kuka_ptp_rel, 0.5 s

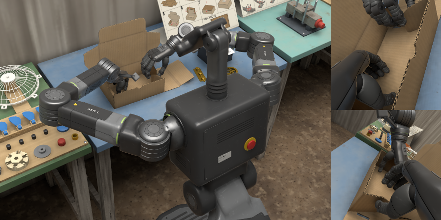R joints 87 44 -79 91 129 -53 -55, 511 -61 71, -6 37 -93, 7 93 37, 37, tips 15 20 124, 21 72 126, 4 72 125, -12 73 121, -28 75 109. L joints 104 39 -104 103 75 -44 25, 539 71 17, 0 0 -100, -69 73 0, 44, tips 14 -17 124, 21 -76 125, 4 -75 125, -12 -77 122, -27 -79 109. Torso joints 172. Base. Camera -655 684 1211, 59 -41 -69, -55 -84 3

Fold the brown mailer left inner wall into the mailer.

R: PTP_REL {A1 -0.92, A2 -2.53, A3 -0.84, A4 1.29, A5 2.94, A6 0.36, A7 2.61}
R: GRIP(35.7)
R: SET_thumb({thumb_x -0.2, thumb_y 0.9, thumb_z 0.5})
L: PTP_REL {A1 -0.20, A2 -0.07, A3 -0.11, A4 0.05, A5 -0.62, A6 -0.03, A7 0.86}
L: GRIP(44.7)
L: SET_index({index_x 0.1, index_y -1.2, index_z -0.2})
L: SET_middle({middle_x 0.0, middle_y -1.1, middle_z -0.2})
SET_torso({t1 1.0})
